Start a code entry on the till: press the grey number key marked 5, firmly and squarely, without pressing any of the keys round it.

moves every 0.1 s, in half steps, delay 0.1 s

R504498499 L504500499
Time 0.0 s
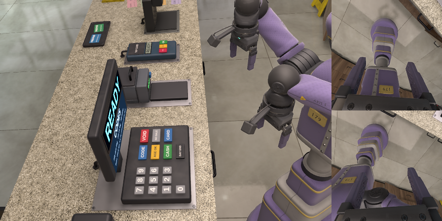C545 R542644439500600500449500586068e560625484 L552659379500600500449500586068e601622352

R504504499 L504504499e489518496
R503518500e496518495 L504516499e478546487
R502532499e495532497 L502534499e473570483
R502544496e493542498 L502546499e472580482
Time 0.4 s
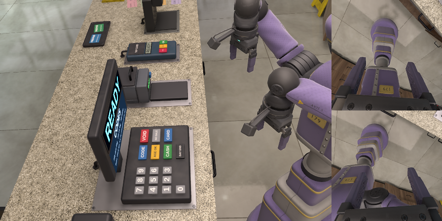C545 R542647439500600500449500586068e560626484 L553662379500600500449500586068e599627350

R502552496e490546498 L504552499e474580485
R500550497502500499500e489546496 L504546499e478572490
R500542497e491540492 L504538499e481562495
R499540496502500499500e492538491 L506536500e483558499
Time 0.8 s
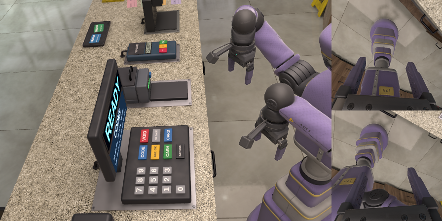C545 R542659438501600501449500586068e558636484 L552673378500600500449500586068e595643347

R499542496500500497500e491540492 L506538500e483562499
R499542496500500497500e491540492 L503538500e482562500
R500530497e494536490 L503528500e484550503
R502512499e497520490 Le493526504
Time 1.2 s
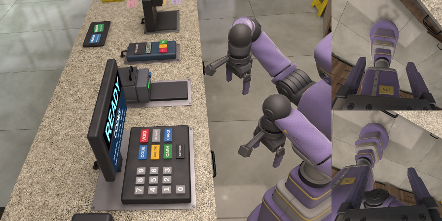C545 R540668437503600501449501586068e557645483 L552681379500600500449500586068e591656346

hold
L506498500
hold
hold
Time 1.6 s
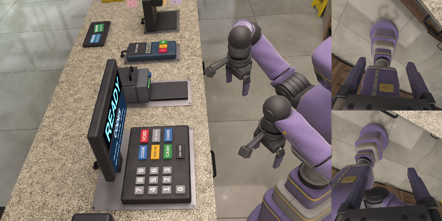C545 R541669437503600501449500586068e557648483 L553682379500600500449500586068e591659346

R486506486497508503460
R466512471494514505460e475508479
R447518458491522508460e463514471
R434522449486528509500
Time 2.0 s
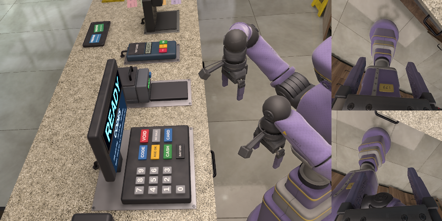C545 R535670433500600498455502589061e555649481 L552682379500600500449500586068e591659346

R426526442483530511460
R421528441483532514460
R421528441483532514500
R421530441482532513500
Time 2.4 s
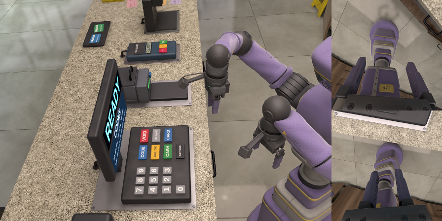C545 R518676421491599488477510597020e548650473 L552682379500600500449500586068e591659346

R421532441482534513500e478504448
R421532441483534514500
R423534442483532514500
R421536443482532513500
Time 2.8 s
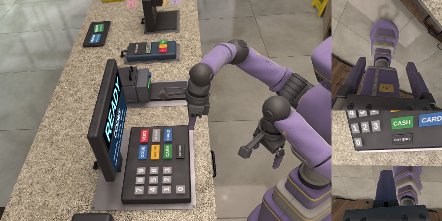C545 R500684408479596479500521598000e543651463 L552682379500600500449500586068e591659346

R423538445482534513500
R424542444483534514500
R427546447483534514500
R431548448483532514500
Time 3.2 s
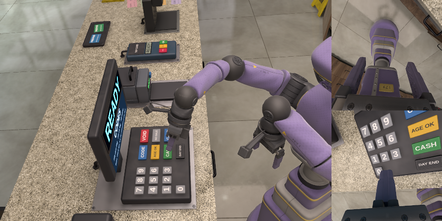C545 R482693396465590475522534592000e539657450 L552682379500600500449500586068e591659346

R440550456483530511500
R452552465485526510500
R471546478489520509500
R488536489492516509500
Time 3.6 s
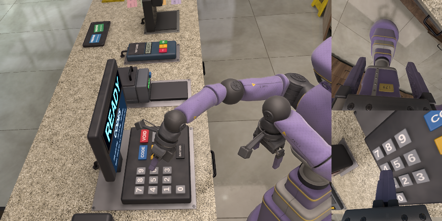C545 R469704387454585474537545581000e537668434 L552682379500600500449500586068e591659346

R502520499
R507506502
hold
hold
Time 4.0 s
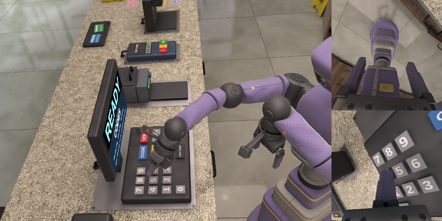C545 R467708386450583474540548578000e536671432 L552682379500600500449500586068e591659346

hold
hold
R511512504498502501500
R517528504497502500500
R514532504
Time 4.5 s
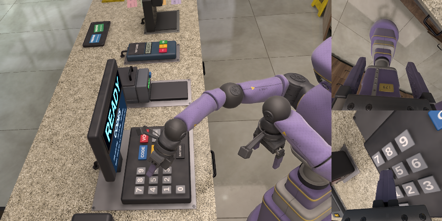C545 R467709385450582474540549577000e536671433 L552682379500600500449500586068e591659346

R508528504
R507524502
R508520501
R508514504
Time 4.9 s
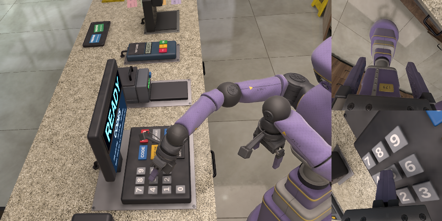C545 R468716386450582474541549577000e535673435 L552682379500600500449500586068e591659346

R508514504
hold
hold
hold
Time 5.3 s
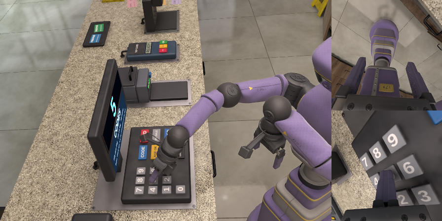C545 R468717386449582473540550576000e535673436 L553682379500600500449500586068e591659346

R510478502503498497500
R511446504
R521418509502500499500
R534410516503500500540e513448515
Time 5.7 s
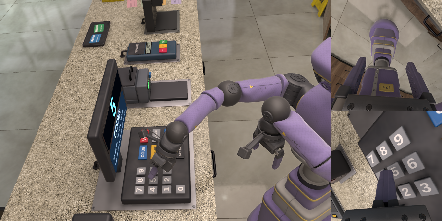C545 R468710386450583474540549577000e535671435 L552682379500600500449500586068e591659346

R549410524503500500540e517436533
R558416529500500500540e519440547
R568424534499500498540e516456557
R572434536500500500540e518466558
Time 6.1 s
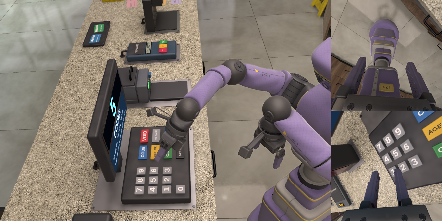C545 R479691391450583474540548578032e539657444 L553682379500600500449500586068e591659346

R561450530500500500529
R545466520
R525484511
R511496504
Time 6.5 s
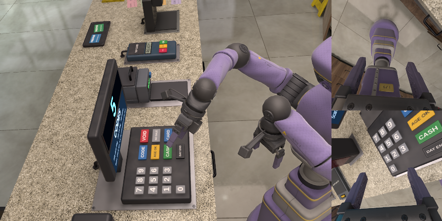C545 R490682397450583474540549578068e543650456 L552682379500600500449500586068e591659346

hold
R504498499
hold
hold
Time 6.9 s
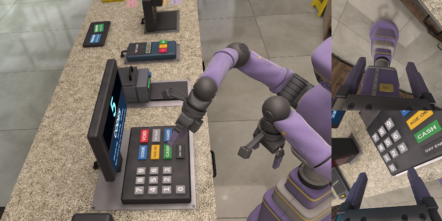C545 R490682397450583474540548578068e543650457 L552682379500600500449500586068e591659346

hold
hold
hold
hold
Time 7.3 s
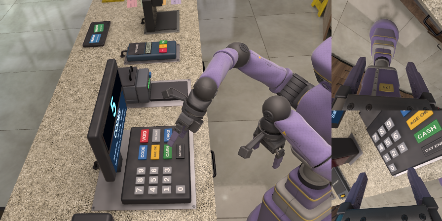C545 R490682397450583474540548578068e543650457 L552682379500600500449500586068e591659346

done
